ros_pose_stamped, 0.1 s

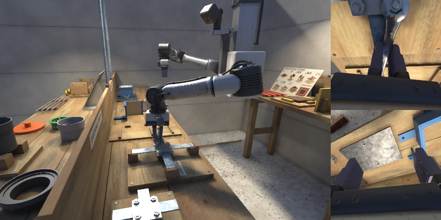R 483 -84 263, 0 0 -100, 0 100 0, 94. L 503 501 71, 0 0 -100, 100 -2 0, 13. Base. Camera 462 1196 394, 1 -96 -29, -100 -1 0
right_pose: {position: {x: 0.4831, y: -0.0840, z: 0.2632}, orientation: {x: 0.000, y: 1.000, z: 0.000, w: 0.000}}
right_gripper: {position: 0.0940}
left_pose: {position: {x: 0.5027, y: 0.5011, z: 0.0711}, orientation: {x: -0.714, y: -0.700, z: -0.001, w: 0.001}}
left_gripper: {position: 0.0134}
base: {forward: 0.0000, left: 0.0000, turn_left: 0.000}

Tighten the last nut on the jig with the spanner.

right_pose: {position: {x: 0.4833, y: -0.0841, z: 0.2634}, orientation: {x: 0.000, y: 1.000, z: 0.000, w: 0.000}}
left_pose: {position: {x: 0.5078, y: 0.4912, z: 0.0751}, orientation: {x: -0.706, y: -0.708, z: -0.001, w: 0.001}}
left_gripper: {position: 0.0000}
base: {forward: -0.0001, left: 0.0000, turn_left: 0.000}
